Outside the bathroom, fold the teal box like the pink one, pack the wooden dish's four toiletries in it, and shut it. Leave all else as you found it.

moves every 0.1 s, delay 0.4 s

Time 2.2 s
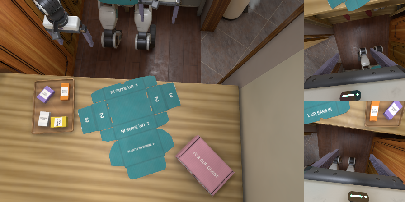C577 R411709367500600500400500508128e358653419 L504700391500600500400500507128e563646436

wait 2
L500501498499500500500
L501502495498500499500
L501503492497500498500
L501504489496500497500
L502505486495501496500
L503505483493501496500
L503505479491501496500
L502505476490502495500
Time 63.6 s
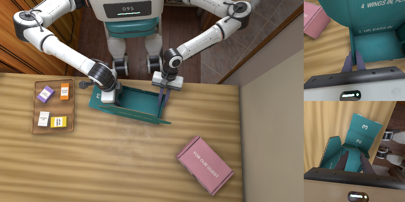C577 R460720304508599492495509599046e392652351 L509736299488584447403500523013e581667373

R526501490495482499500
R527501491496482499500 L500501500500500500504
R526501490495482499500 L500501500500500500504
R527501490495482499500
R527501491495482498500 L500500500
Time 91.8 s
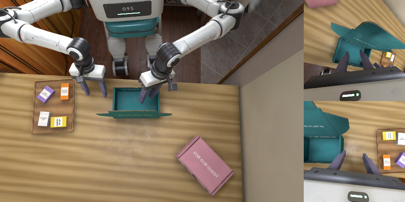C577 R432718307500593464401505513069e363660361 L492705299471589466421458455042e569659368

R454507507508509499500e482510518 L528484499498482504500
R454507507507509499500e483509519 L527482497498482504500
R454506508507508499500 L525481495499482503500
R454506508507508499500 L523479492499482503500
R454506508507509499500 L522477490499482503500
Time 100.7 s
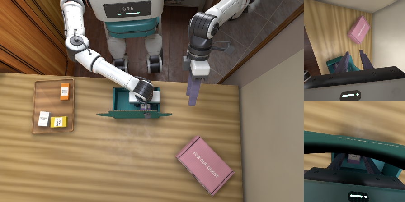C577 R489741301500600500400500500072e426673342 L531674292500582443500443418042e577647383

R500460500
R494458501500503501500
R483463502499507501500
R471474503498511502500e473478502
R461487504497515503500e462481501
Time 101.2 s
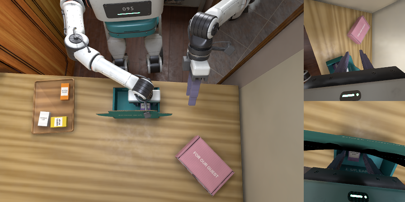C577 R489732300500600500400500500072e428668344 L531674292500582443500443418042e577647383

R455497504497517504500e457486502
R453500504497518503500
R453499505497518503500
R454498505497517504500
R454499505497517504500
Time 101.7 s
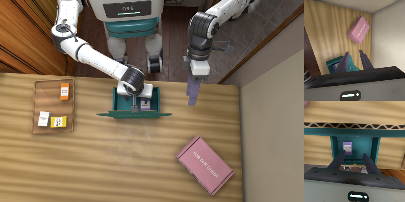C577 R475718302496600496402497519072e412658345 L531674292500582443500443418042e577647383

R454499505497518504500
R453499504498518504500
R454499501498518504500e473495512
R456500497497518503500e476496512
R458501493496517503500
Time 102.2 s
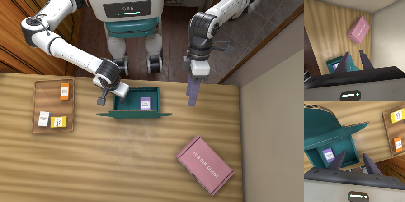C577 R449717305488599492414494551072e391654350 L531674292500582443500443418042e577647383

R458502488497517504500
R459503483497518504500
R460504479497518504500
R461504477497518504500
R461504476496517504500
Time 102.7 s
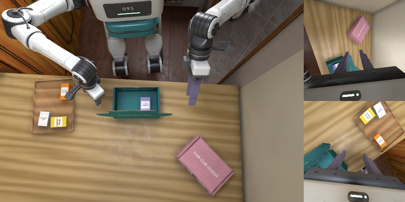C577 R425717304480598492436494577072e378654355 L531674292500582443500443418042e577647383

R461504475496517504500e501504497
R461505476496517504500e504504495
R462504476496517504500
R466509478496516503500
R473518482497513502500
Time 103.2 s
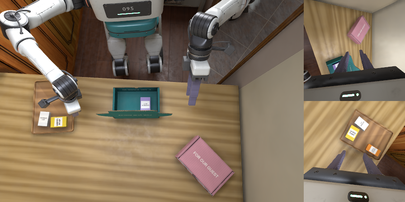C577 R403719292471596494466495594072e376657354 L531674292500582443500443418042e577647383

R482518488498508502500
R492509495
hold
hold
hold
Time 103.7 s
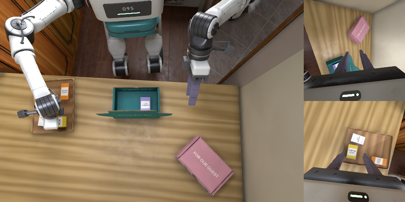C577 R386724281466594499493499600072e378661351 L531674292500582443500443418042e577647383

R502512500500499500487
R503523501
R502525501500499500500
R501519500
R500515500
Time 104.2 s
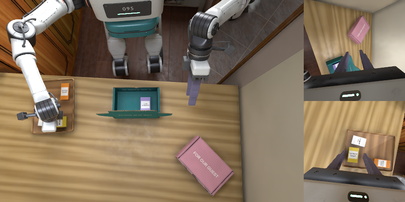C577 R384727280464593499495500600072e379663350 L531674292500582443500443418042e577647383

R500514500
R500509501
hold
hold
hold
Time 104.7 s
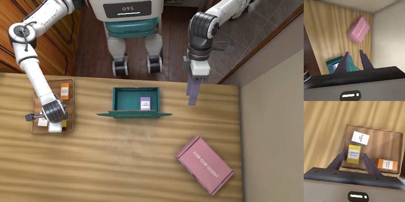C577 R385737280464593498494500600072e377667349 L531674292500582443500443418042e577647383

hold
hold
R500500500500500500488
hold
hold
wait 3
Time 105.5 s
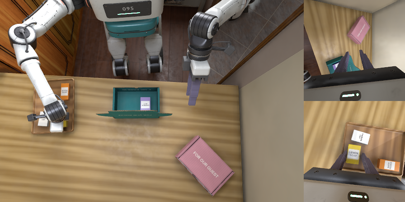C577 R385740280464593498494500600059e377668349 L531674292500582443500443418042e577647383

R500496500500500500496
R500488500
R500477499
R501466500
R501470500
R500485500
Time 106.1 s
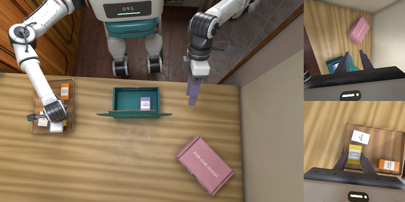C577 R385739280464593498494500600050e377667349 L531674291500582443500443418042e577647383

hold
hold
R500499500
R502499501500498500500
R513496508500492500500e496491506
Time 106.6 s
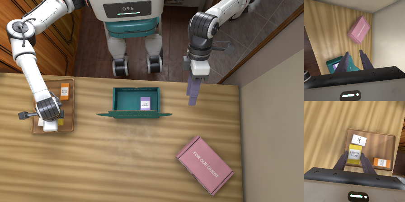C577 R385727280464593498494500600050e378663350 L531674292500582443500443418042e577647383

R524493515500486500500
R530492519500483500500
R532493519501482500500
R531493518501482500500
R531492518501482499500
R531492519501482499500
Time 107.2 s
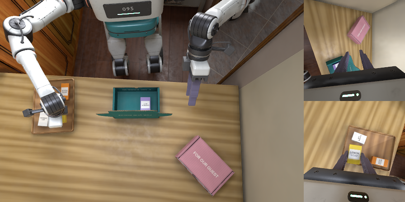C577 R392725285465593492479500598050e375658354 L531674292500582443500443418042e577647383

R532492519500482500500
R532492519500482500500e502490505
R532492518501482500500e504490504
R533494515501483499500e506493501
R534495512500483499500
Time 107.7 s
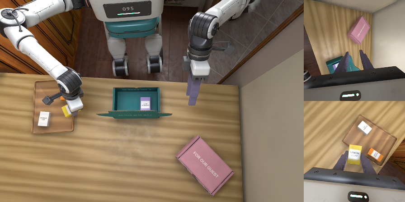C577 R408721294469593482450500587050e373655357 L531674292500582443500443418042e577647383

R534496510500482500500
R535496508500482500500
R537498504501482500500
R538499501501482500500
R539500499500482499500
